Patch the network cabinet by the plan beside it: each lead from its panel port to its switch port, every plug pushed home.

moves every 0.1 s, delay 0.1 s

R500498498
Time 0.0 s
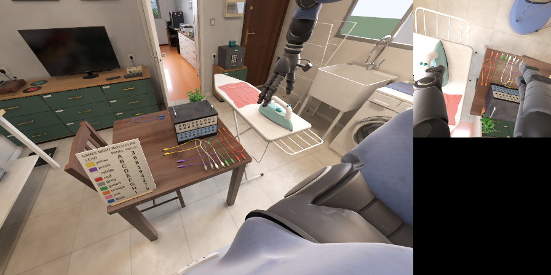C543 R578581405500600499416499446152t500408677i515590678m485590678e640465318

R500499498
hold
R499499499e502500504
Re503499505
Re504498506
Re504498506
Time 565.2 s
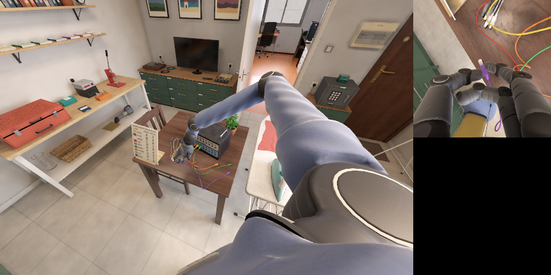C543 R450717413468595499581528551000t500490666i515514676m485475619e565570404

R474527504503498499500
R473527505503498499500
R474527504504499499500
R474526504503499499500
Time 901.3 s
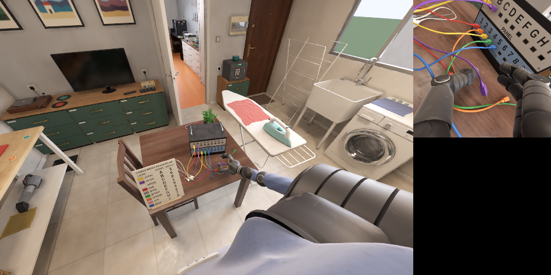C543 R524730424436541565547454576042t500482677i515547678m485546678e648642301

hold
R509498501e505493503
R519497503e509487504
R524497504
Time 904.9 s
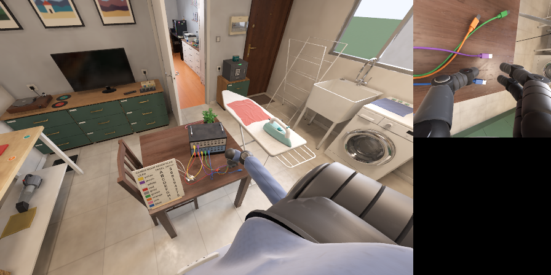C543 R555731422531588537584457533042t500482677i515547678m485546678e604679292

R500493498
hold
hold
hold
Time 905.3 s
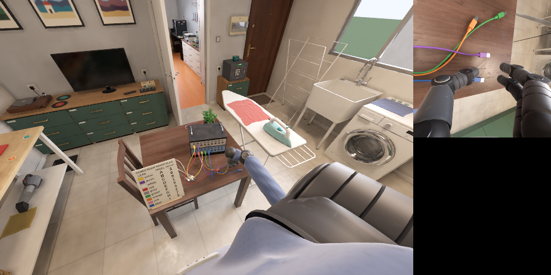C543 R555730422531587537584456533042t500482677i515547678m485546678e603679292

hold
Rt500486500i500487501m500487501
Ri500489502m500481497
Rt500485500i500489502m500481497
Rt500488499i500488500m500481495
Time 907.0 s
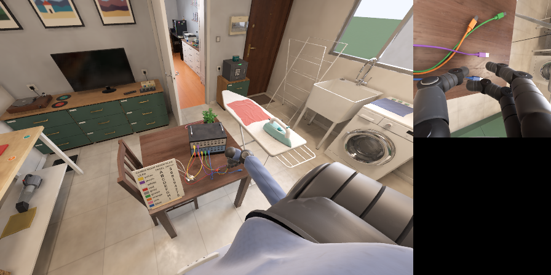C543 R555726422532587536580454538014t500460676i515516678m485477645e596682292

R499489502489478487500m500497492e475507510
R499497503487477486500t500501499m500499493e479504512
R499500503487477486500t500505498m500499494
R499501502487476486500t500504498m500500494
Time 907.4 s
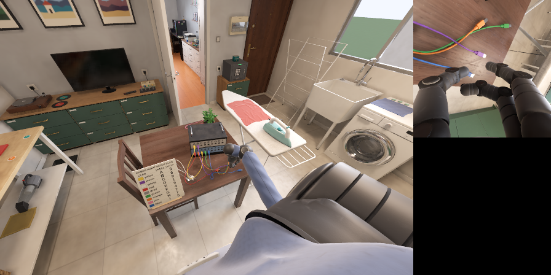C543 R555723423537586534555450567011t500461676i515516678m485474635e588684296

R499500502487476487500t500503498m500500494e480504512
R499500502486477487500t500502498m500500494
R498500502486478487500t500502498m500500494
R499500502485478488500t500503498m500501494e486500511
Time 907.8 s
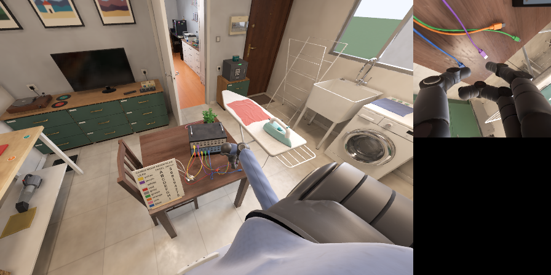C543 R555724425542585531517459589007t500465673i515516678m485474627e580686300

R499500502485478488500t500503497m500501494
R499500502485477488500t500503497m500501494e496498510
R499501502484477488500t500503498m500501497e498498510
R500500502484477489500t500502499e499497510
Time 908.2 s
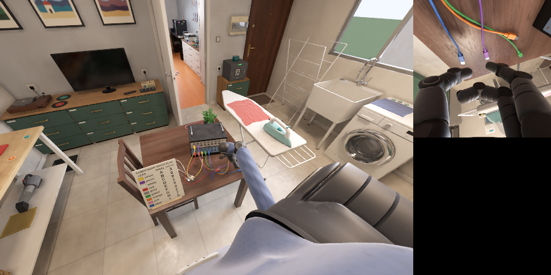C543 R555725426547584528480480596004t500469670i515516678m485475620e577686303

R499500502484478489500e498497510
R499500502484478489500e500497511
R499500502483478489500e498497511
R499500502482478490500e499497511
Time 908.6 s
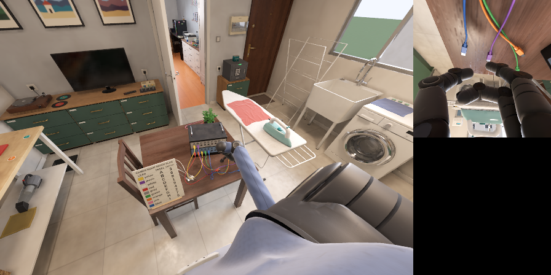C543 R555726427552582524448508585002t500471669i515516678m485475619e575685307

R499501502482478490500e501496511
R500500502482478490500e503496511
R499500502482478491500e504495511
R498500502482479491500e503495511
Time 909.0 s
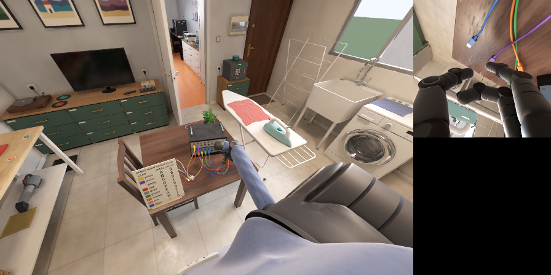C543 R555727428557579520428537558002t500471669i515516678m485475619e576684310

R499500502481479491500e503495512
R499501502480479492500e503495511
R499501502480479492500e507494512
R499500502480479492500e506494512
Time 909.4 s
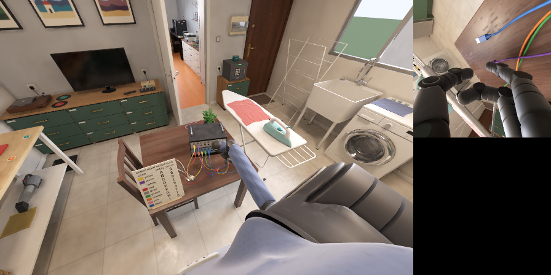C543 R555728430561577517421558520002t500471669i515516678m485475619e577682314

R500500502480479492500e503495511
R499500502480479493500e503494512
R499501502479480493500e507492513
R499500502479480493500e511491514
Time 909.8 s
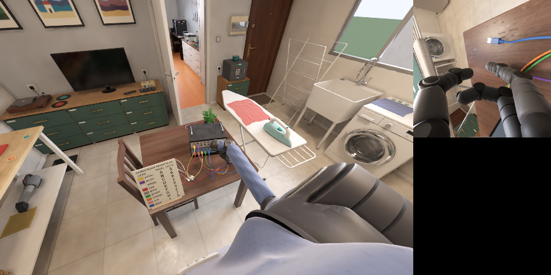C543 R555728431566574513429567478002t500471669i515516678m485475619e578680319

R500500502479481494500e512491514
R500501502479481494500e513490515
R499501502478481494500e513489516
R499500503478481495500e512488517
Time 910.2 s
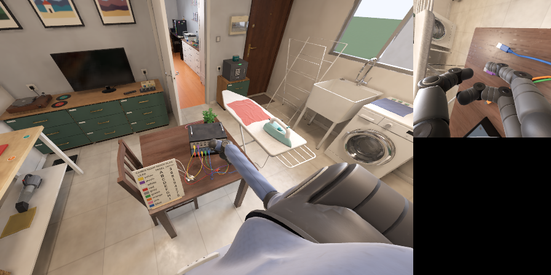C543 R555730432570571510448560439002t500471669i515516678m485475619e584676324

R499500503477481495500e512487517
R500501503477481495500e511486518
R500504502478482495500e509487518
R499510502482486497500e501492513
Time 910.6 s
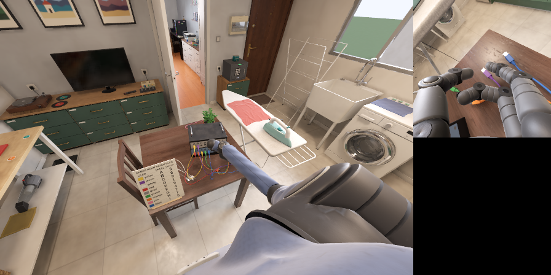C543 R555731434574567506473537411002t500471669i515516678m485475619e588671331

R499515502487490498500
R499512501493494499500
R499504500
hold
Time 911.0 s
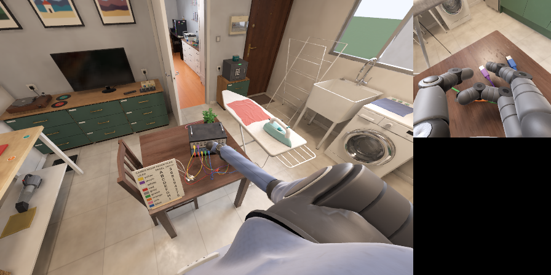C543 R555736435575565504486523404002t500471669i515516678m485475619e586670333

hold
hold
hold
Rt500507499i500502500
